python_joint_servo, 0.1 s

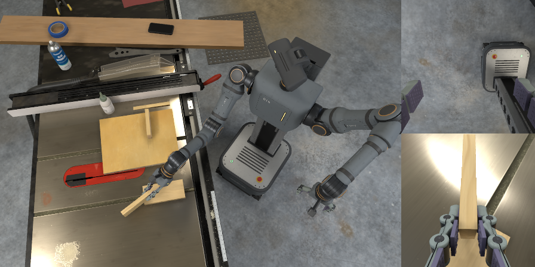R joints 42 -1 82 -13 -73 13, 752 -256 81, 76 -20 -61, -25 -97 -1, 18. L joints 4 144 112 143 -76 13, 402 338 228, 0 0 -100, 0 -100 0, 106. Torso joints 616. Camera 885 128 1460, -34 -24 -91, -58 81 0
right.servo_j([0.732, -0.013, 1.434, -0.219, -1.274, 0.226])
right.gripper.move(0.018)
left.servo_j([0.066, 2.519, 1.949, 2.500, -1.332, 0.223])
left.gripper.move(0.106)
torso.move(0.616)

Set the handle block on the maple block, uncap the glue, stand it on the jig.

right.servo_j([0.554, -0.059, 1.751, -0.192, -1.404, 0.114])
right.gripper.move(0.009)
left.servo_j([0.067, 2.518, 1.950, 2.498, -1.330, 0.224])
